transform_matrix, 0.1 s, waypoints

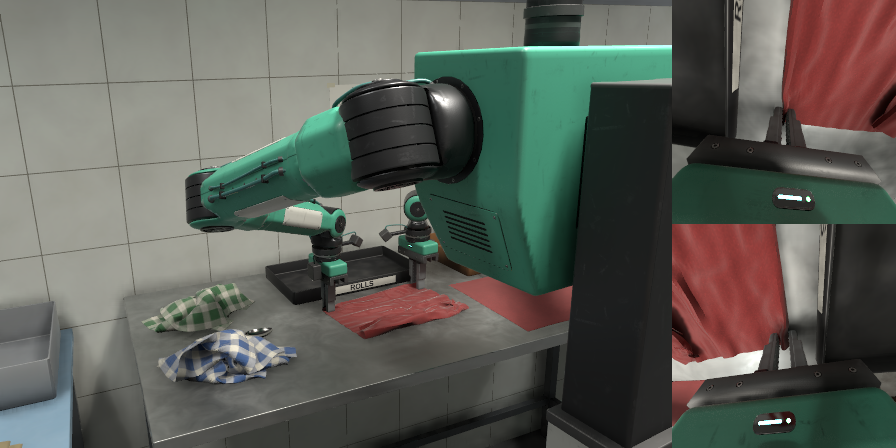R 608 -204 13, -1 -1 -100, 100 1 -1, 15. L 605 61 14, 1 0 -100, -100 0 -1, 7. Base. Camera -508 642 567, 85 -46 -27, -48 -87 -3
right matrix: -0.007 1.000 -0.009 0.608 1.000 0.007 -0.007 -0.204 -0.007 -0.009 -1.000 0.013; gripper: 0.015
left matrix: -0.002 -1.000 0.006 0.605 -1.000 0.002 -0.005 0.061 0.005 -0.006 -1.000 0.014; gripper: 0.007
base: 0.000 0.000 0.000

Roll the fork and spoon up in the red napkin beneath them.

right matrix: -0.008 1.000 -0.013 0.609 1.000 0.008 -0.001 -0.205 -0.001 -0.013 -1.000 0.012; gripper: 0.012
left matrix: -0.007 -1.000 0.002 0.605 -1.000 0.007 -0.010 0.062 0.010 -0.002 -1.000 0.012
